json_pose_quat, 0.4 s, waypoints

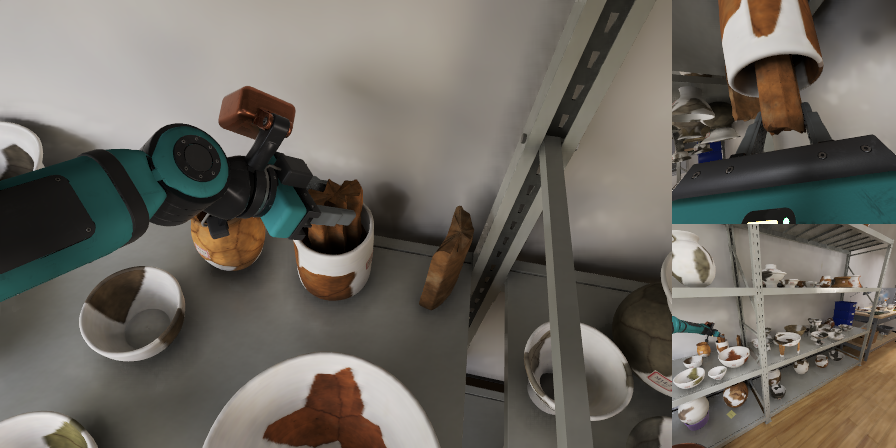R 504 864 866, 60 51 -61, -64 77 1, 47. Camera 601 479 1330, -15 60 -79, 97 22 -1
{"arm": {"position": [0.504, 0.864, 0.866], "rotation": [0.412, -0.306, 0.844, 0.154], "gripper": 0.047}}

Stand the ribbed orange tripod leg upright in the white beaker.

{"arm": {"position": [0.504, 0.864, 0.844], "gripper": 0.037}}
